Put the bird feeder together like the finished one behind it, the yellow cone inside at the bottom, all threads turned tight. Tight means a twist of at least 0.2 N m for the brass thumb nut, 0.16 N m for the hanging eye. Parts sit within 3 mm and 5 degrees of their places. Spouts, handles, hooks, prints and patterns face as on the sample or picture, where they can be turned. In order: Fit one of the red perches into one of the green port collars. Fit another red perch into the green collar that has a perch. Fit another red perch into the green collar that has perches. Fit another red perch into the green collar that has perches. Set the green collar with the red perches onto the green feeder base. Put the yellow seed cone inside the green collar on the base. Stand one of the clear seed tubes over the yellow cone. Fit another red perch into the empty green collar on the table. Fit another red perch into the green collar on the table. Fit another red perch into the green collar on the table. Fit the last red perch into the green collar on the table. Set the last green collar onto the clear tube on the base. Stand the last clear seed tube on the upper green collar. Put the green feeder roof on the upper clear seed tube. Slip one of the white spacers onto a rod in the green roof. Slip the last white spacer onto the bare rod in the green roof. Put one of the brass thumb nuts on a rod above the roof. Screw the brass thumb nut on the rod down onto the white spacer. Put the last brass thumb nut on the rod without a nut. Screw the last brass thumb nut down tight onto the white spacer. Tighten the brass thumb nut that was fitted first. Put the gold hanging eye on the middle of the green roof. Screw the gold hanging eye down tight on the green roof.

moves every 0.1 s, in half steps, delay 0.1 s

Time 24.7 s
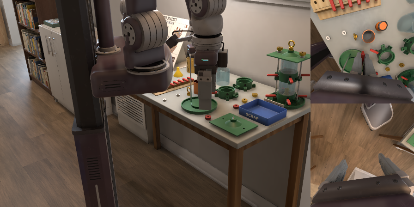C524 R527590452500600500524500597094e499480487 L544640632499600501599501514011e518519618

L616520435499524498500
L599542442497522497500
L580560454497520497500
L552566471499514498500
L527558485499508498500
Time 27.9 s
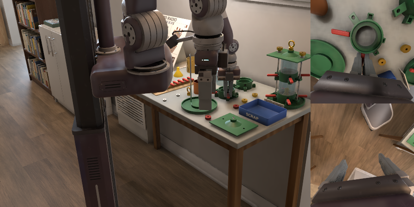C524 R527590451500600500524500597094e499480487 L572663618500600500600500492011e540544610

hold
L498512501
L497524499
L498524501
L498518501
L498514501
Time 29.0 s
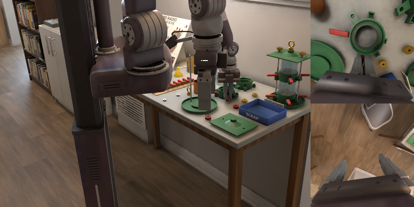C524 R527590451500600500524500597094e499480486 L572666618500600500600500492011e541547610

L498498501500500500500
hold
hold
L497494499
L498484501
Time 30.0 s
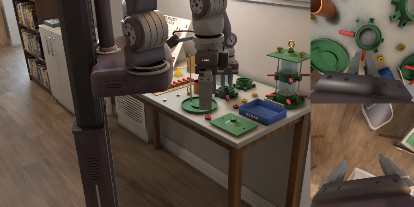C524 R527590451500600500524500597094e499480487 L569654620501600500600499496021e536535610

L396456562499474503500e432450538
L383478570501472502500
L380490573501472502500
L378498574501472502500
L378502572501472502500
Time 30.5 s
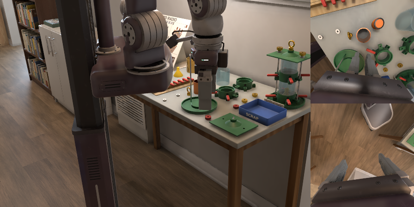C524 R527590452500600500524500597094e499480487 L543644636501600499598499519021e519522621

L378506572501474502500
L380512571501474502500
L392528565501474504500
L408546554501476504500
L436554537501482502500
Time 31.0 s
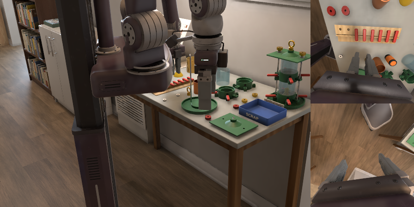C524 R527590452500600500524500597094e499480486 L513647655502600499591499542021e501523635

L464554520503488501500
L484542509
L494528502
L498516501
L499508498
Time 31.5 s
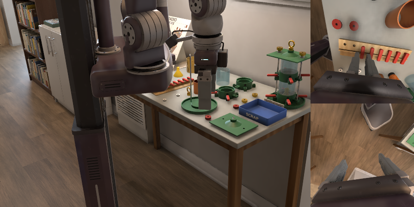C524 R527590452500600500524500597094e499480487 L504659660501600499586499551021e497534643

hold
hold
L498500501
hold
hold
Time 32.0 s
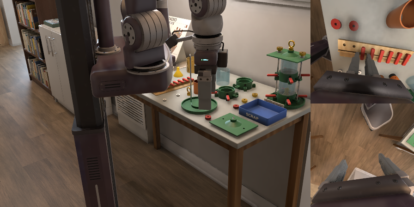C524 R527590452500600500524500597094e499480487 L504660660501600500586499551021e497535643

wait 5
L501500497
hold
L502498499
hold
hold
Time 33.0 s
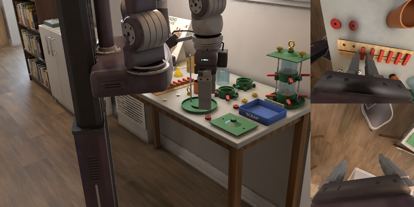C524 R527590452500600500524500597094e499480487 L504660660501600500586499551021e497535643

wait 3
L495502504500496500500
Re500498500 L490504509501492502500e494508500
L491504511501492502500
L495506510
L497516505500498500500
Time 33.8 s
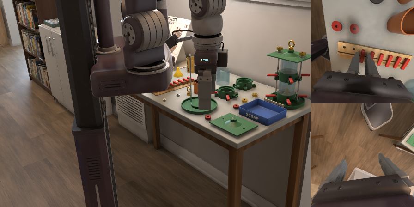C524 R527590452500600500524500597094e499479486 L502661662500600500584500554021e496536644

L500522500
L500516500
L500506500
L500500500
L499500498
L499500498500500500479
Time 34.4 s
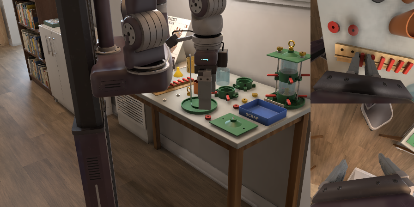C524 R527590452500600500524500597094e499479486 L502665663500600500584500555021e496540645

hold
hold
hold
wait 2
L499494498
L499484498
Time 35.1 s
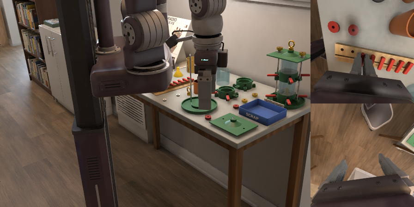C524 R527590452500600500524500597094e499479486 L502665662500600500584500555011e496540645

L502460499
L505438496500496500500
L526418490500488500500
L552410480498480501500
L584422468498472501500
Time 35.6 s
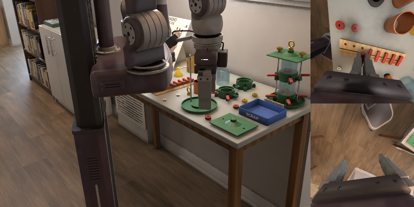C524 R527590452500600500524500597094e499479486 L505653662500600501581500558011e497529641

L610444457498466501500
L626466454497464499500
L632484453497466497500
L634494452499466496500
L634498452499464498500
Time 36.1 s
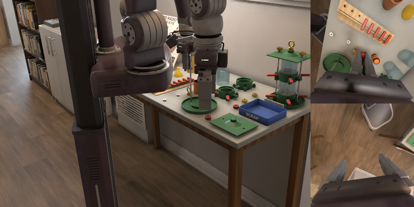C524 R527590452500600500524500597094e499479486 L532640651499600500561501579011e512520629

L635500450499464498500
L635502450499464496500
L633508450499464496500
L628520454499464496500
L613542459499466498500
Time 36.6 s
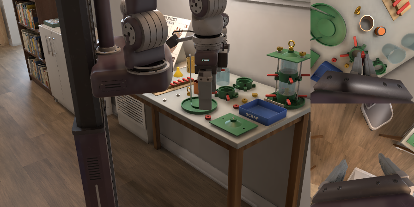C524 R527590452500600500524500597094e499479486 L564640639499600500535500594011e531527619

L594560466499468498500
L562566477499478496500
L532560488501486496500
L511546496
L504530499
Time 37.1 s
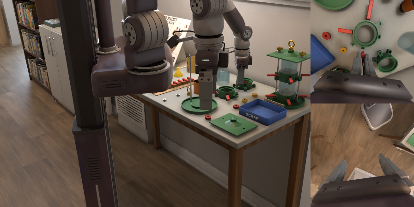C524 R527590452500600500524500597094e499479486 L588655630499600500509500600011e544546616

L499516498
L499508498
hold
hold
hold
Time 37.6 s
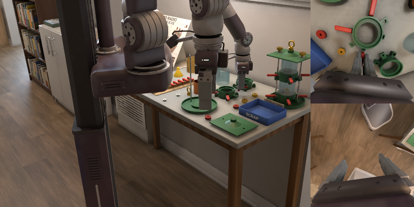C524 R527590452500600500524500597094e499479486 L589660630500600500508500600011e545550615

hold
L498498501
hold
L496498501
hold
hold
L498498501
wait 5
L494500500
L490502501
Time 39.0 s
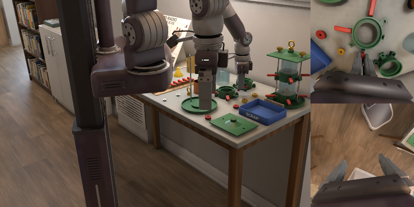C524 R527590452500600500524500597094e499479486 L589660630500600500508500600011e545550616

L490504501
Re500498500 L492506500e492510500
L494510502499500498500
L498510501
L498510501
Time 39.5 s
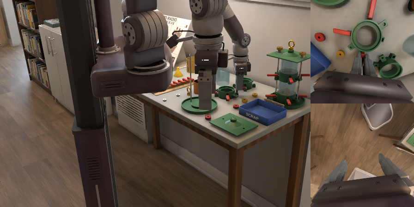C524 R527590452500600500524500597094e499479486 L587662631500600500508500600011e543551616

L498508501
L498504501
hold
hold
L498514501
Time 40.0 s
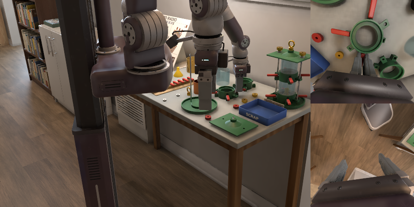C524 R527590451500600500524500597094e499479486 L587663631501600500508500600011e544553616

L497524499
L497524499
L498518501
L498514501
hold
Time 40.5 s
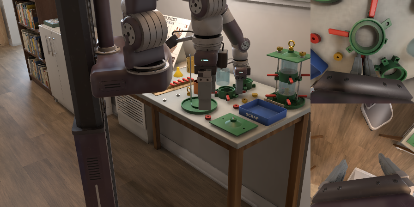C524 R527590451500600500524500597094e499479486 L587666631501600500508500600011e544556616

hold
hold
L498506501
L498500501500500500510
L498498501
hold
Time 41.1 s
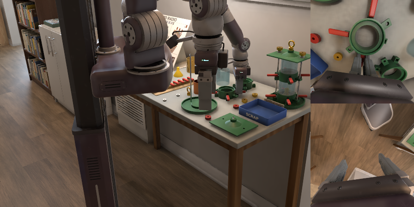C524 R527590452500600500524500597094e499479486 L587666631500600500508500600021e544555616

hold
L497496499
L497492499
L497484499
L494462502500504500500
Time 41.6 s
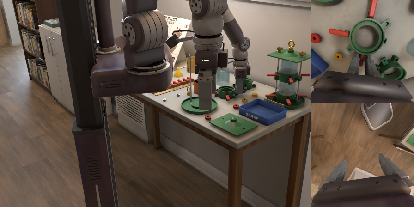C524 R527590452500600500524500597094e499479486 L587665631501600500508500600021e544555616

L485440507500508500500
L459422517500518500500
L431418526498528501500
L403434539498536501500
L383458547501540502500
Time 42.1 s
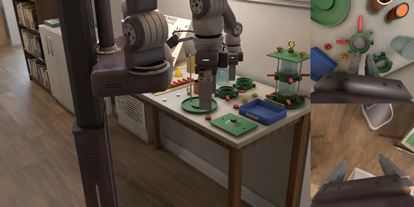C524 R527590451500600500524500597094e499479486 L577648635501600500524500597021e538538618

L372478552501542502500
L368490554499542504500
L366498554501542504500
L367502556501542502500
L366504554501542502500
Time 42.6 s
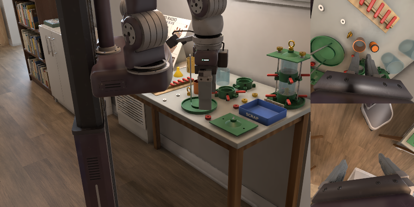C524 R527590452500600500524500597094e499479486 L544644649501600499558500581021e520525627

L368510554501542504500
Re500498500 L379528548501540504500e435518539
L396544543503536501500
L427554529503528501500
L457556517501518502500
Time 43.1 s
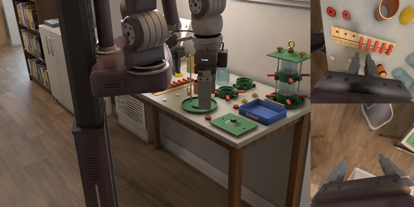C524 R527590452500600500524500597094e499479486 L513651662501600499583500556021e502528638

L481544508501510502500
L495528504
L498516501503500501500
L497508499
L499502498
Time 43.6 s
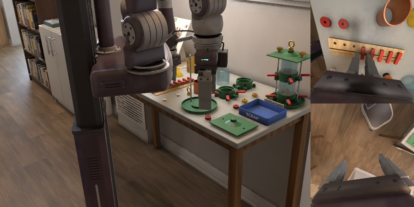C524 R527590452500600500524500597094e499479486 L510660664500600499586501551021e501536643

hold
hold
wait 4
L501500497
hold
hold
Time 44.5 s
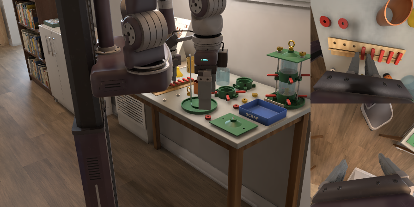C524 R527590452500600500524500597094e499479486 L510660664500600500586500551021e501537643

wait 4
L496500508500496500500
L492502513502492499500
L492504513502492499500
L492508509500494500500
L495516506
